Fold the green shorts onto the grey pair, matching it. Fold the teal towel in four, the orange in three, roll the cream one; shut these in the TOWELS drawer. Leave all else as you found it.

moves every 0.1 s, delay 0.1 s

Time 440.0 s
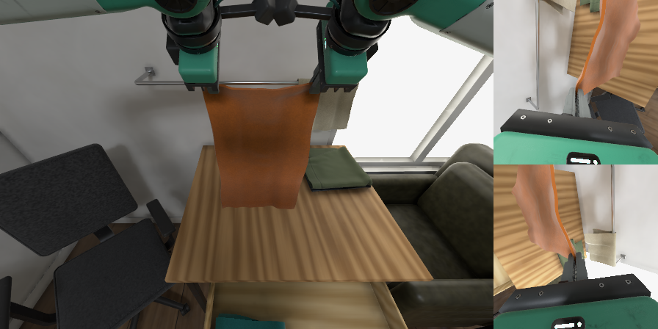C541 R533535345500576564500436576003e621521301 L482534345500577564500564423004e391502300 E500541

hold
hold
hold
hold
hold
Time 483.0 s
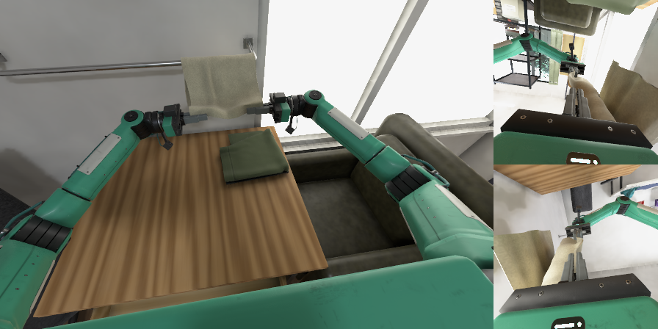C549 R501585384400502490510499400004e611599315 L466587379598497518482500598004e377607284 E491549

R502461476500497502500 L501458476500503502500
R502461478500497502500 L500457477
R502460479 L501458478499502501500
R501459481 L500458481
R501458483500499500500e506479505 L500457483
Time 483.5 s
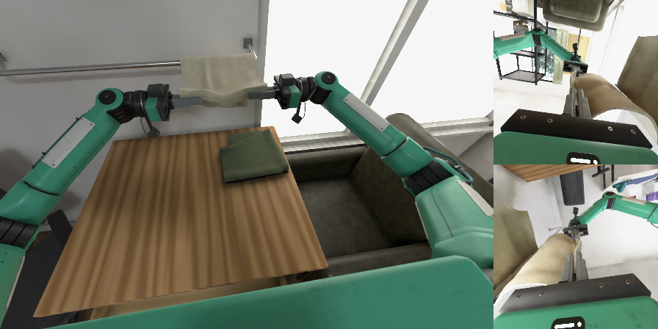C549 R502565373401500487513500401004e617592315 L467565367599500514486500599004e368596284 E491549

R501456485 L500455484
R501455486 L500455485
R500456485 L500456486
R500457485 L500457486e494476505
R501460485 L500460485
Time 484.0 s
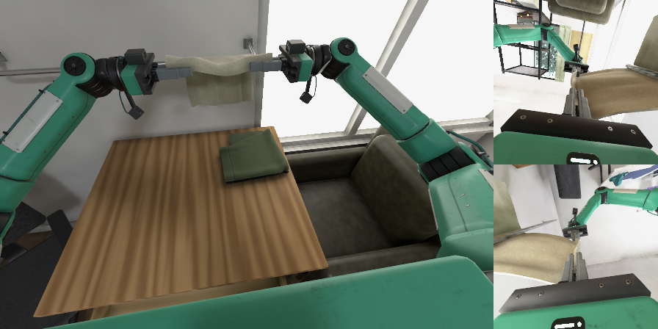C549 R502542365401500486514499401004e619581318 L467542360599500514486500599004e364584286 E491549

R501464484 L500464483
R501471482 L501471481
R501477479 L501477479
R502480477e506487498 L502480477
R502482476 L502481475
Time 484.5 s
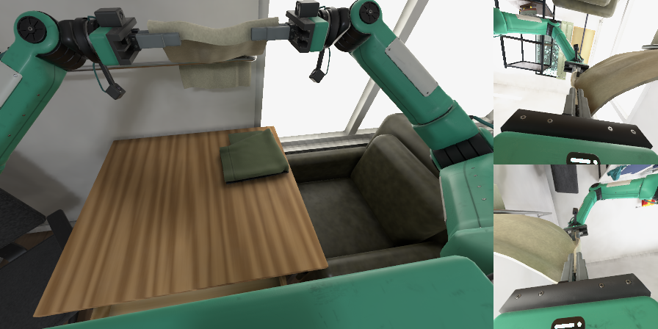C549 R502526356401500486514499401004e622572318 L467526351599500514486500599004e360575284 E491549

R502483475 L502483475
R502485475 L501485476
R502487477 L502487477
R502491478 L502491477
R502497479 L502497479
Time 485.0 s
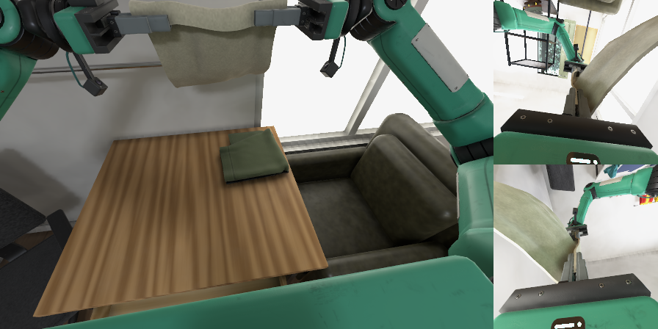C549 R503518345401500486514499401004e626568316 L468519340599500514486500599004e357571281 E491549

R502502480 L501503480
R502507480 L501507480
R502509481 L501509481
R502511481 L502511481
R502511481 L502512481
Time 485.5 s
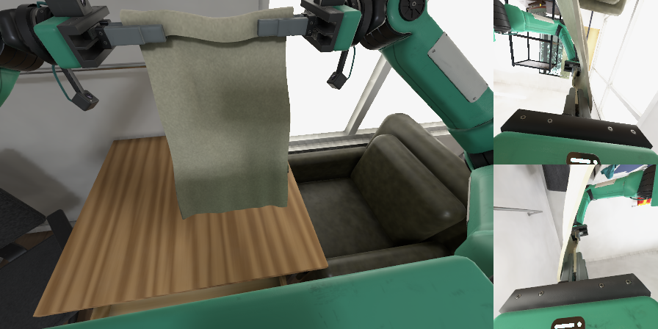C549 R504521334401500486514499401004e631569310 L469521329599500514486500599004e352572274 E491549

R502512482 L501512482e494504487
R501512483 L501512483e495504488
R501512484 L501511484e494505488
R501511486 L501511486e497505491
R501508488 L501508488
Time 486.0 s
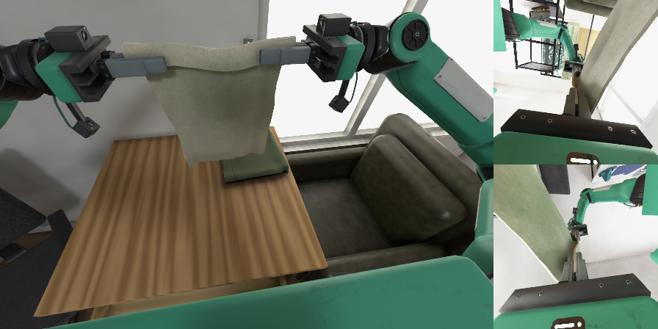C549 R505528326401500486514499401004e636572305 L470528320599500514486500599004e348574267 E491549

R501506490 L501506491
R501503494 L501503494
hold
hold
hold
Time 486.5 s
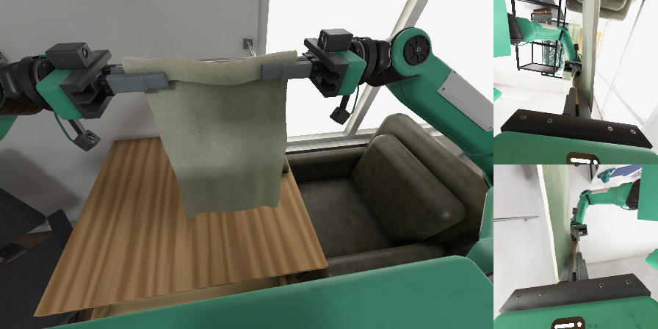C549 R505530323401500486514499401004e637572303 L470531317599500514486500599004e348575265 E491549

hold
hold
L501500498
hold
hold
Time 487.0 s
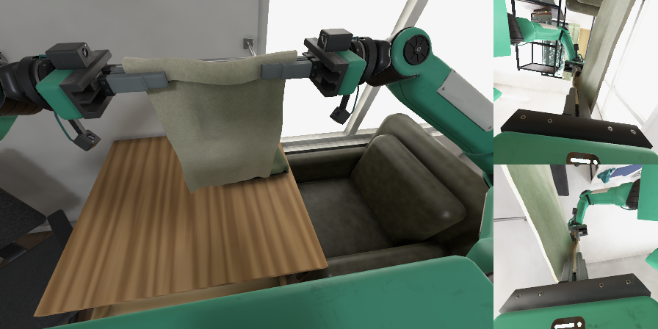C549 R505530323401500486514499401004e637572303 L470531317599500514486500599004e348575265 E491549

L500499499
hold
hold
hold
hold
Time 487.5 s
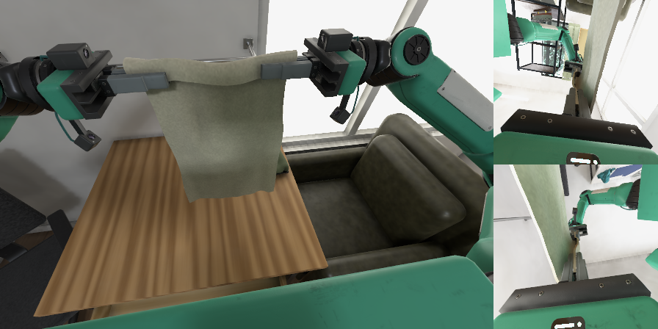C549 R505530323401500486514499401004e637572303 L470531318599500514486500599004e348575265 E491549

hold
hold
hold
hold
hold
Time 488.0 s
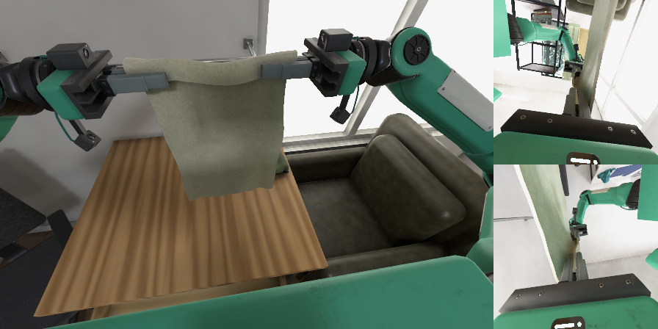C549 R505530323401500486514499401004e637572303 L470531318599500514486500599004e348575265 E491549

hold
hold
hold
hold
hold
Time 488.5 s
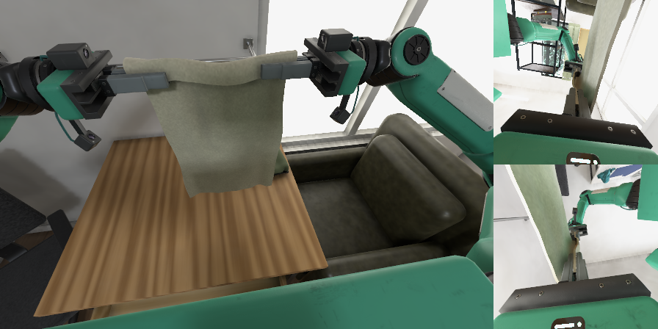C549 R505530323401500486514499401004e637572303 L470531318599500514486500599004e348575265 E491549

B499502500
B497508500
B492519500
B487531500
B482541499
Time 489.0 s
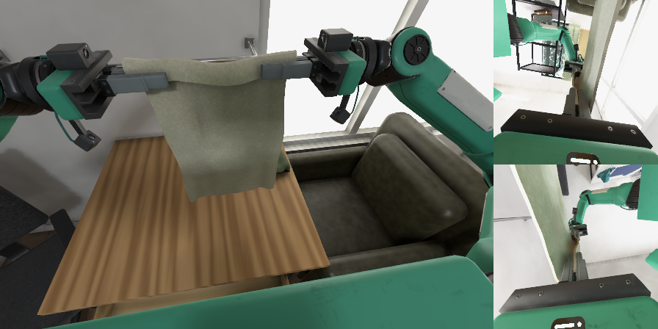C549 R505530323401500486514499401004e633572301 L470531317599501514486500599004e344575263 E491549

B479548499
B477554500
B475559500
B474559499
B475559499
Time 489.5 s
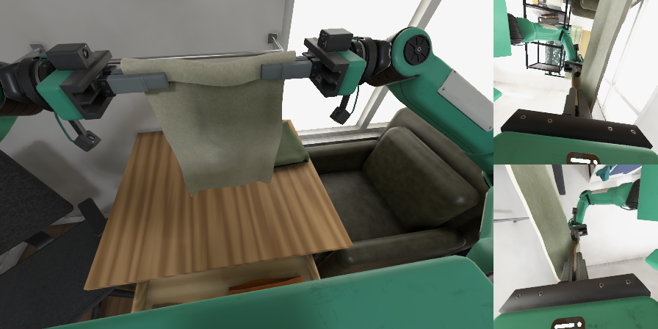C549 R505530323401500486514499401004e637572303 L470531317599500514486500599004e347575265 E491549

B477555500
B479550500
B482542500
B485533500
B490521500
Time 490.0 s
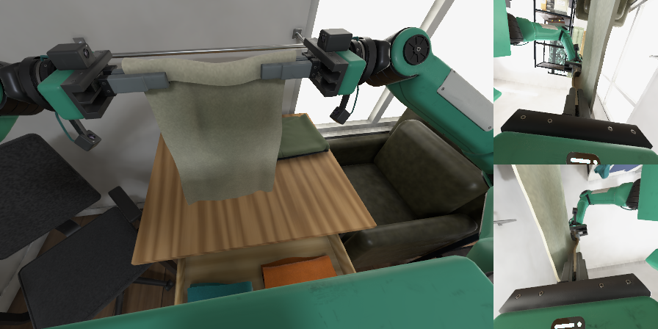C549 R505530323401500486514499401004e637573303 L470531318599500514486500599004e348575265 E491549

B495510500
hold
hold
hold
hold
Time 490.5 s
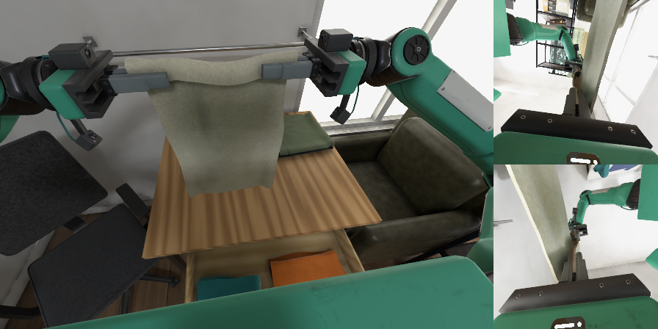C549 R505530323401500486514499401004e637573303 L470531318599500514486500599004e348575266 E491549

hold
hold
R501500500
hold
hold
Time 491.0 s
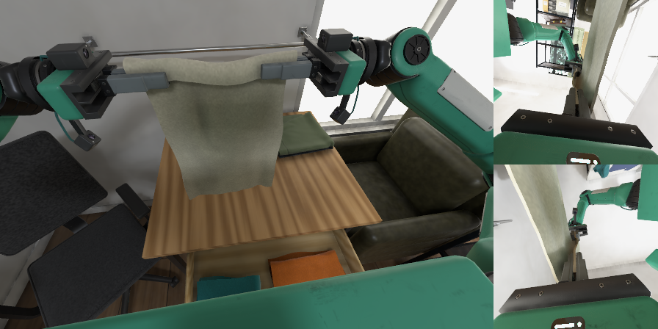C549 R505530323401500486514499401004e637573303 L470531318599500514486500599004e348575265 E491549

hold
hold
hold
hold
hold
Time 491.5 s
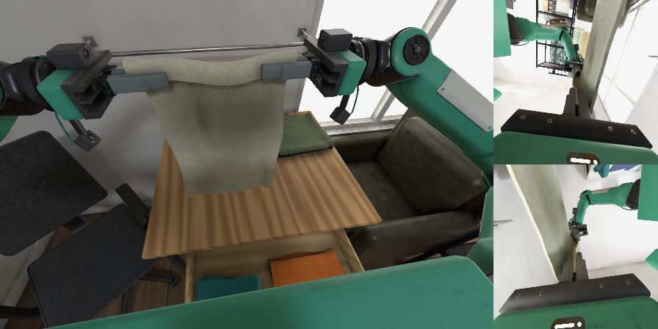C549 R505530323401500486514499401004e637573303 L470531318599500514486500599004e348575265 E491549

hold
hold
hold
hold
hold
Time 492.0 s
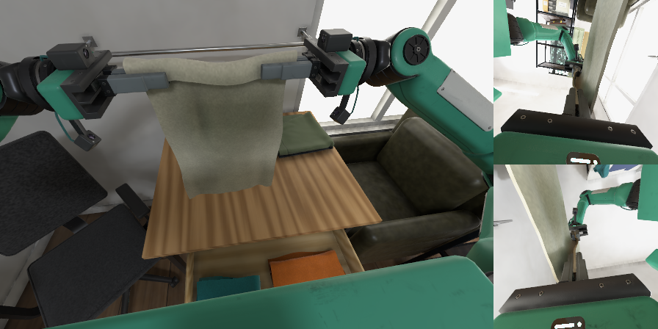C549 R505530323401500486514499401004e637573303 L470531318599500514486500599004e348575265 E491549

hold
hold
hold
hold
hold
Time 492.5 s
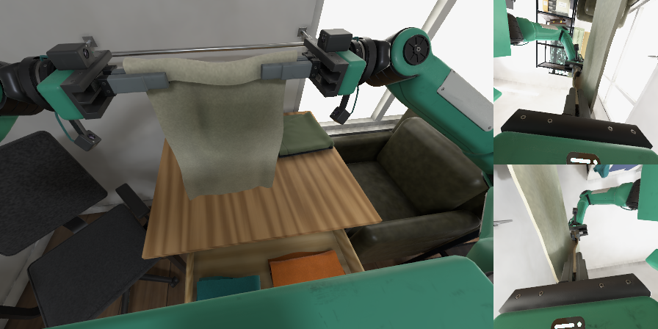C549 R505530323401500486514499401004e637573303 L470531318599500514486500599004e348575265 E491549

hold
hold
hold
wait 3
R500499498501500500500 L500499499501500500500
R500501498504500501500 L500501499505500501500
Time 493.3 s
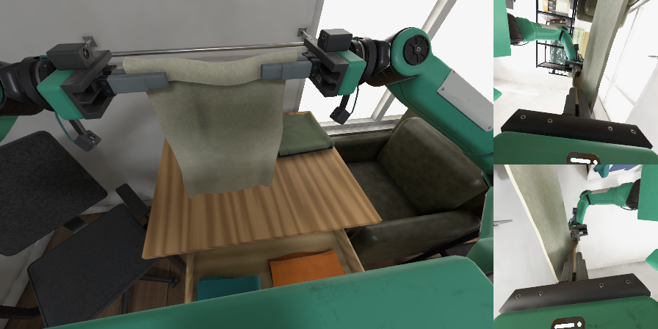C549 R505530323401500486514499401004e637573303 L470531318599500514486500599004e348575265 E491549

R500503498509500502500 L500503498509500501500
R500505498513500502500 L500505498512500502500
R500506498516500502500 L500506498515500502500
R501507498518499503500 L500507497518500502500
R501508498519499503500 L500508497519500503500
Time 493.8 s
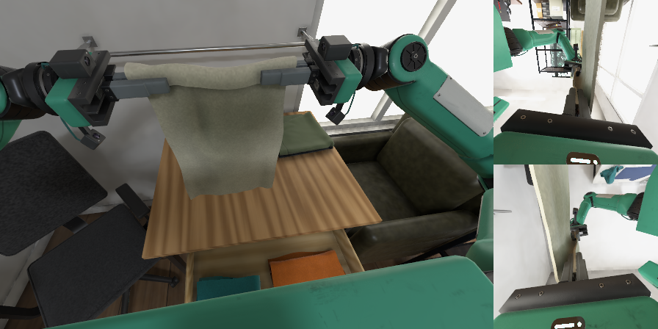C549 R505533323401500486514517402004e636576303 L470533317599500515486483597004e348579265 E491549

R500508498519500503500 L499507497520500503500
R500508497520500503500 L499507498520500503500
R501508497520500503500 L499508498519500503500
R501508497519500503500 L500508498519500503500
R500508498519500503500 L500508498519500503500
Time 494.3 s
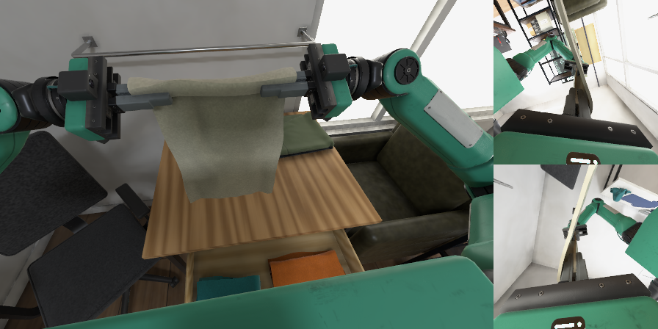C549 R505538322401500486512554417003e635585302 L469538317599500515488446583004e351588264 E491549

R500508498520500503500 L500507498520500503500
R500508498520500503500 L500508497520500503500
R500508498519500503500 L500507497519500502500
R500508497519500503500 L500507498519500502500
R500508497520500503500e496512497 L500508498519500503500
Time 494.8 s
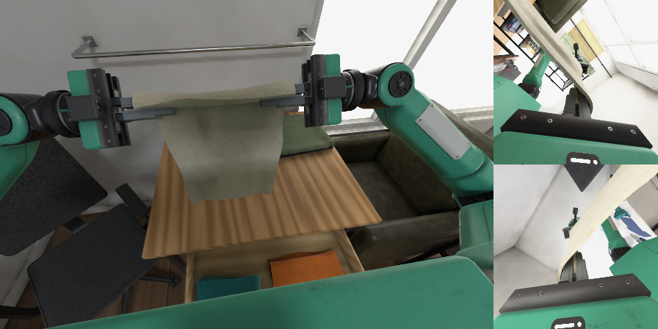C549 R505542322401500486509580441003e632592300 L469543316599500515491419559003e353596263 E491549

R500508498520500503500e496512497 L500508497519500503500
R500508498519500503500e495515497 L500508497520500503500
R500508498519500503500e493514498 L499508498520500503500
R500507498519500503500 L499508498519500503500
R500508498520500503500 L500507498519500503500e505511497
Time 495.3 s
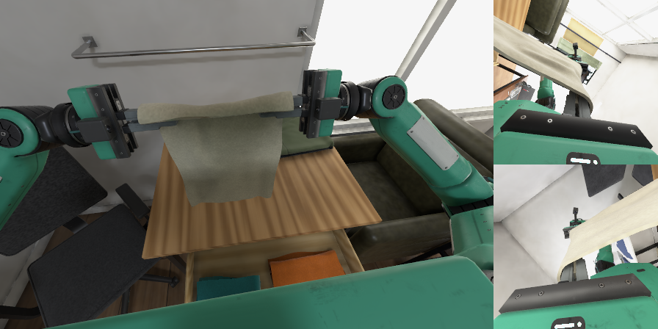C549 R505547321401500486504596474004e630599298 L469547316599500514496404526004e357603261 E491549

R500508497519500503500 L500507498519500503500
R500508498519500503500 L500508497519500503500
R500508498519500503500 L500508497520500503500
R500508498519500503500 L500508498520500503500
R500508498520500503500 L500508498519500503500
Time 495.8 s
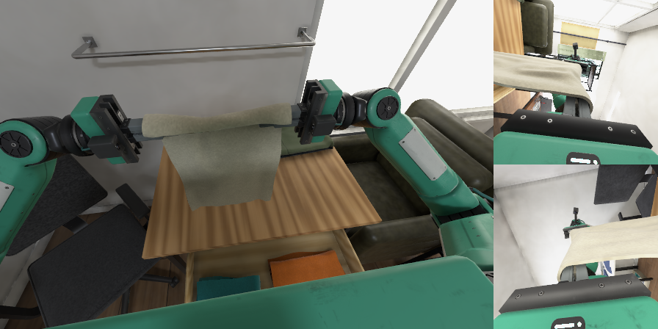C549 R505552321401500486499600506004e628606296 L469552315599500514501400494004e359608260 E491549

R500508498520500503500 L500508498519500503500
R500507498519500502500 L500508498519500503500
R500507497519500502500 L500507498519500503500
R500508497519500503500 L500508497519499503500
R500508498519500503500 L500508497520499503500
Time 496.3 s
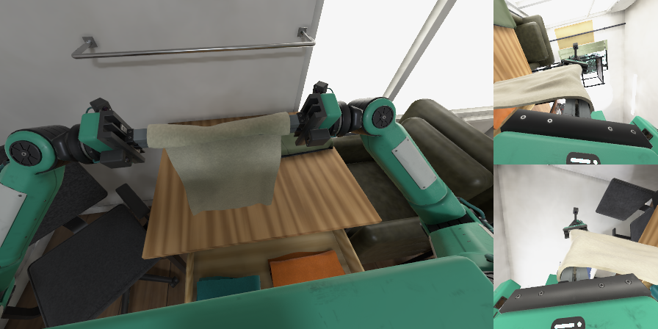C549 R505556320401501486495591540004e624613294 L469556315599500514506409460004e364616258 E491549

R500508498520500503500 L500508497520500503500
R500508498520500503500 L500508498519500503500
R500508498519500503500 L499507498519500503500
R500508497519500503500 L499507498519500503500
R500508497519500503500 L500508498519500503500
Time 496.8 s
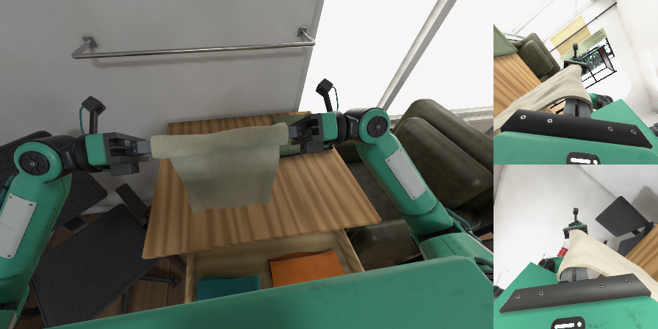C549 R505561319401500486490568572004e619622289 L469561314599500515511432428004e369623254 E491549

R501507498520500503500 L500508498520500503500
R501507498520500502500 L500508498520500503500
R500508498519500502500 L500508497519500503500
R500508498519500503500 L500508497519500503500
R500508498519500503500 L500508498519500503500
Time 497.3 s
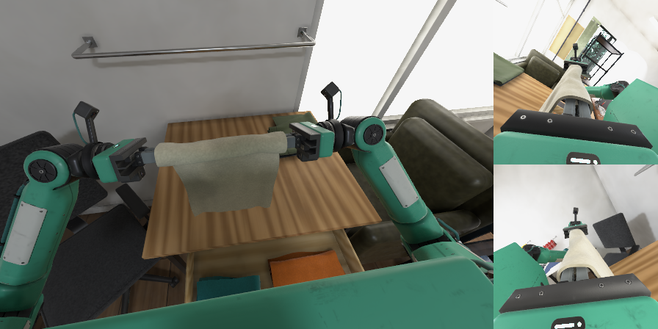C549 R505566319401501486487541590004e616626286 L469566314599500514513459410004e373628251 E491549

R500508498519500503500 L500508498519500503500
R500508498519500503500 L499508498519500503500
R500508498520500503500 L499507498519500503500
R500508497520500503500 L500507498519500503500
R500508498519500503500 L500508498519499503500
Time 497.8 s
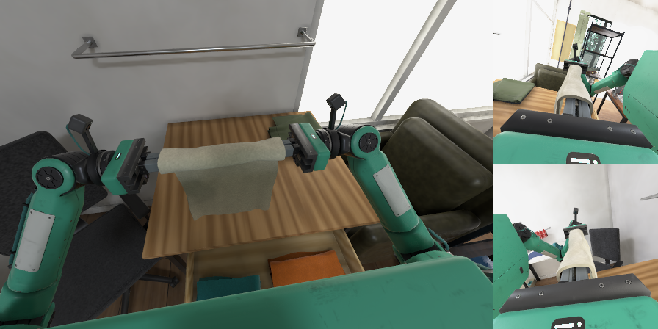C549 R505571318401500486486502599004e611633280 L469571313599500514514498401004e379634248 E491549

R500507498519500503500 L500508497519499503500
R500508498519500502500 L500508497520500503500
R500508498519500502500 L500508498520500503500
R501508498519500503500 L500508498519500503500
R501508498519500503500 L500507498519500503500
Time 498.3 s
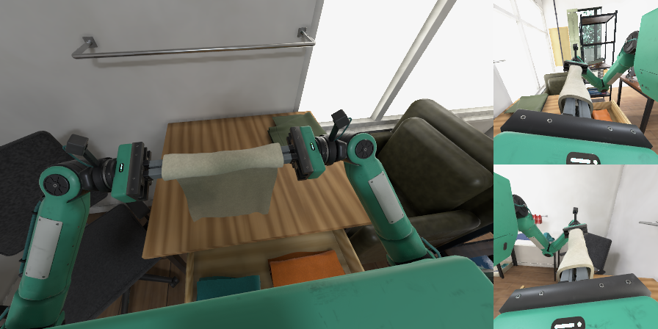C549 R504575318401500486486467593004e607638276 L469576312599500515514534407003e384639243 E491549

R500508498520500503500 L500508498519500503500
R500508498520500503500 L499508498519500503500
R500508497519500503500 L499508498519500503500
R500507498519500503500 L500508498519500503500
R500508498519500503500 L500508498519500503500
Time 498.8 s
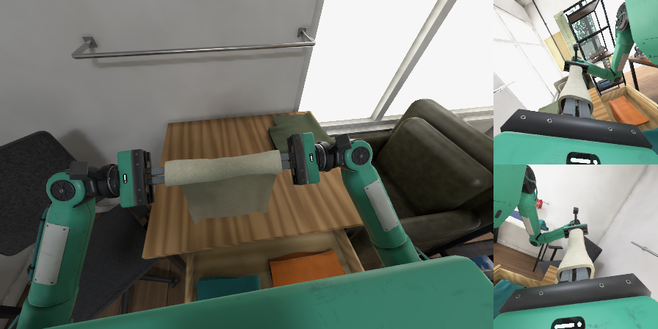C549 R504580317401500486489435575004e603642271 L469580312599500514511565425003e388643240 E491549

R500507498518500502500 L500507498518499503500
R500506498517500502500 L500507498517499502500
R500505498514500502500 L499506498515500502500
R500505498511500502500 L499504498511500502500
R501502499507500501500 L500502498506500501500
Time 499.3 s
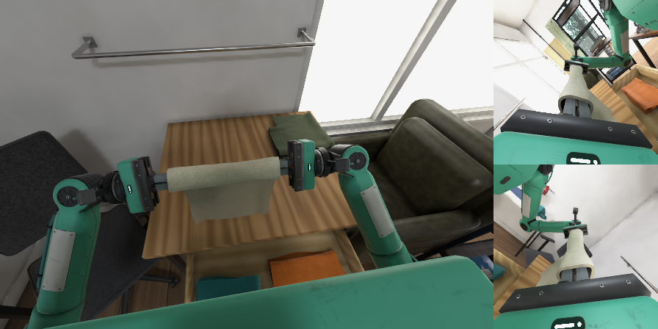C549 R504584317401500486492415553004e600644267 L468584312599500515508585448003e392645237 E491549

R501500499
L500499499
hold
hold
hold
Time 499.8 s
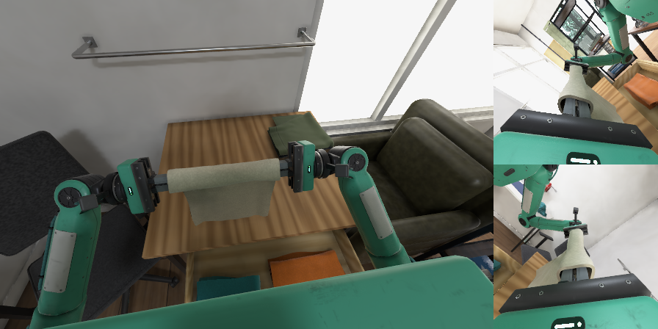C549 R504584317401500486493413549004e600644267 L468584311599500515507586450003e392645236 E491549

hold
hold
hold
hold
hold
hold
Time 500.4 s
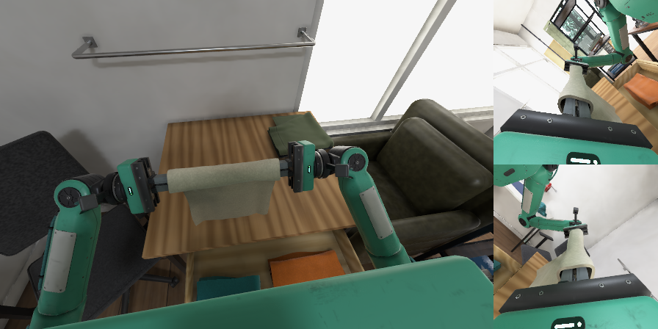C549 R504584317401500486493413550004e600644267 L468584311599500515507586450003e392645236 E491549

hold
hold
hold
hold
L500499499
R500495499e499496501 L500495499e500496502
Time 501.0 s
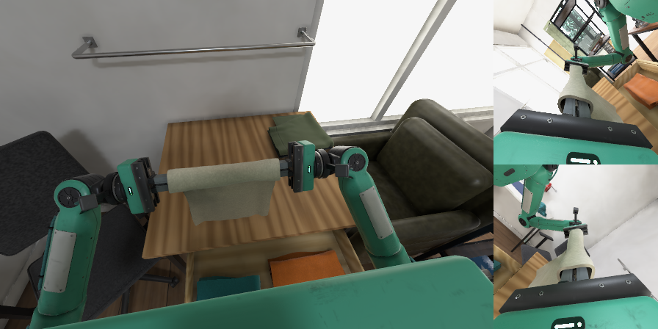C549 R504584317401500486493413550004e600644267 L468584311599500515507586450003e392645236 E491549

R500487499e499489501 L500487499e500489502
R501481499e499482501 L500481499e500482501
R501482498e500482500 L500482498e501482500
R500488498e500488499 L500488498e501488499
R500495499 L500495499
